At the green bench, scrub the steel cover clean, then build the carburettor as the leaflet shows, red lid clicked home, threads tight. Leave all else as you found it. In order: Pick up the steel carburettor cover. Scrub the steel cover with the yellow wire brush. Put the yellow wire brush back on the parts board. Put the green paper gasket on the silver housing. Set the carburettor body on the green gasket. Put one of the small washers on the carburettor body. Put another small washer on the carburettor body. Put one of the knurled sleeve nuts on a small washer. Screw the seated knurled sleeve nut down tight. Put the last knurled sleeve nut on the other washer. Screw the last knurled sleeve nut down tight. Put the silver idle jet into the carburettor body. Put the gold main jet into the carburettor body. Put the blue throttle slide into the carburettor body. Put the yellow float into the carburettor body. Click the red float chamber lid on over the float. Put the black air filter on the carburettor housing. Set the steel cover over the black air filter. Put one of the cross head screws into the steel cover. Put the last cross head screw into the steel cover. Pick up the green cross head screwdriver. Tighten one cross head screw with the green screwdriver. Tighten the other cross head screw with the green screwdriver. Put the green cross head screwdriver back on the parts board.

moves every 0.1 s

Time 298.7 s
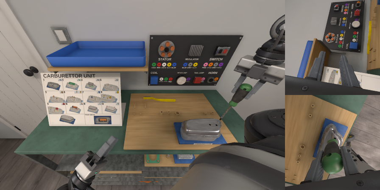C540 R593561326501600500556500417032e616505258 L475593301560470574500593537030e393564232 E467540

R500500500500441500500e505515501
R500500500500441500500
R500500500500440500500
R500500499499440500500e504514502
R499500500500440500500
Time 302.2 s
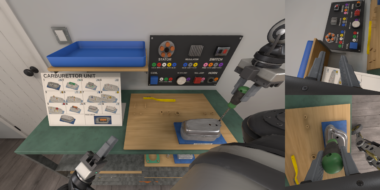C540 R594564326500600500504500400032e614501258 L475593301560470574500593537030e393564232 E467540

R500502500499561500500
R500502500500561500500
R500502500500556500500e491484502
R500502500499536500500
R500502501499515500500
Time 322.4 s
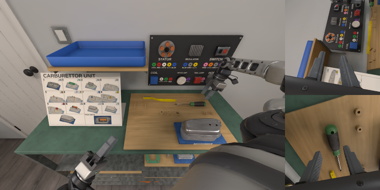C540 R599605376480598500497500400044e606532306 L475593301560470574500593537030e393564232 E467540

done
